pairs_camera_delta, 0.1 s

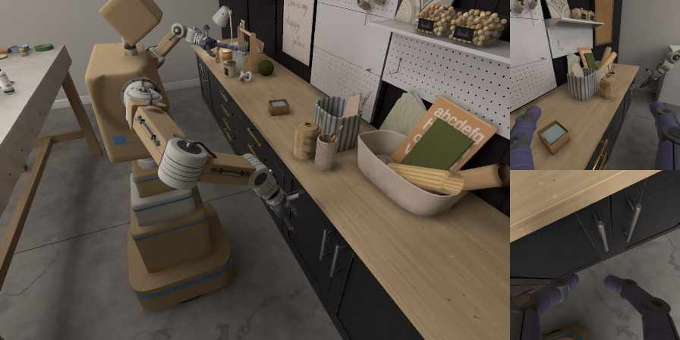R 141 171 973, 53 58 62, -5 75 -66, 30, tips 0 -27 145, 0 19 145. L -149 -574 1399, 75 52 -42, -65 45 -60, 126, tips 0 75 146, 0 -74 147. Camera 1428, -3 -80 -60

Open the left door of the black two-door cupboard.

R: position x=+26 y=+25 z=+22 rotation rx=-5.6 ry=+7.4 rz=-2.9 grip=-1 thumb thumb_x=+0 thumb_y=+1 thumb_z=+1 index index_x=+0 index_y=+7 index_z=+2 | L: position x=+0 y=+0 z=+0 rotation rx=+0.0 ry=+0.1 rz=-0.1
